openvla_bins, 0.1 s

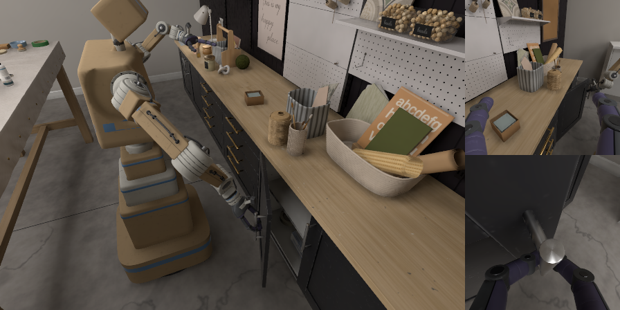R 104 287 1038, 62 76 20, -46 55 -70, 0, tips 0 -5 145, 0 3 146. L -149 -574 1399, 75 51 -42, -66 45 -60, 126, tips 0 75 146, 0 -74 147. Camera 1428, -3 -80 -60

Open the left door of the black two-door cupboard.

110 126 131 130 129 132 0 128 128 128 128 128 128 128 128 128 128 128 128 255 128 128 128 128 128 128
